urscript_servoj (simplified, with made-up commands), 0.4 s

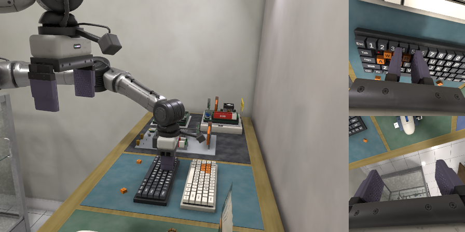R joints 120 15 -106 62 119 -97 45, 614 -96 334, 0 0 -100, 0 -100 0, 94. L joints 94 25 -115 52 108 -74 31, 694 261 39, 0 0 -100, 12 -99 0, 20. Torso joints 319. Base. Camera 923 -501 452, -26 92 -30, 96 28 3
right: servoj([2.0864, 0.2627, -1.8504, 1.0820, 2.0696, -1.6911, 0.7786])
right: rq_move(0)
left: servoj([1.6434, 0.4302, -2.0024, 0.9113, 1.8797, -1.2945, 0.5447])
left: rq_move(201)
set_torso([0.319])
set_base([0.000, 0.000, 0.0000])

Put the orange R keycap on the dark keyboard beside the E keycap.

left: servoj([1.6510, 0.4364, -2.0005, 0.9227, 1.8780, -1.2996, 0.5492])
left: rq_move(238)
